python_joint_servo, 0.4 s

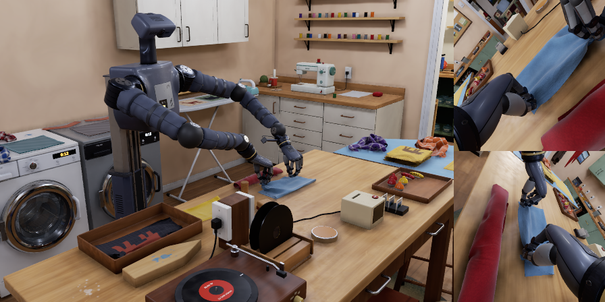R joints 67 4 -102 79 37 -45 51, 513 142 38, 5 0 -100, 69 72 3, 0, tips 16 41 125, 22 48 125, 8 51 127, -13 47 122, -28 49 109. L joints 60 56 -90 78 87 -22 -16, 588 319 17, 7 0 -100, -83 55 -6, 0, tips 15 -37 126, 21 -46 124, 4 -52 126, -12 -48 122, -28 -49 110. Torso joints 817. Base. Camera 1136 -1514 734, -41 86 -30, 90 43 -2
right.servo_j([1.174, 0.075, -1.780, 1.381, 0.647, -0.789, 0.890])
right.gripper.move(0.000)
right.move_thumb(0.016, 0.041, 0.125)
right.move_index(0.022, 0.048, 0.125)
right.move_middle(0.008, 0.051, 0.127)
right.move_ring(-0.013, 0.047, 0.122)
right.move_little(-0.028, 0.049, 0.109)
left.servo_j([1.041, 0.980, -1.579, 1.368, 1.521, -0.377, -0.283])
left.gripper.move(0.000)
left.move_thumb(0.015, -0.037, 0.126)
left.move_index(0.021, -0.046, 0.124)
left.move_middle(0.004, -0.052, 0.126)
left.move_ring(-0.012, -0.048, 0.122)
left.move_little(-0.028, -0.049, 0.110)
torso.move(0.817)
base.move(0.000, 0.000, 0.000)

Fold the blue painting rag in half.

right.servo_j([1.175, 0.073, -1.780, 1.377, 0.650, -0.788, 0.888])
right.move_thumb(0.019, 0.074, 0.108)
right.move_index(0.019, 0.030, 0.116)
right.move_middle(0.005, 0.038, 0.120)
right.move_ring(-0.013, 0.048, 0.122)
left.servo_j([1.036, 0.976, -1.579, 1.358, 1.534, -0.377, -0.297])
left.move_thumb(0.019, -0.072, 0.109)
left.move_index(0.019, -0.031, 0.117)
left.move_middle(0.005, -0.039, 0.120)
left.move_little(-0.028, -0.050, 0.109)
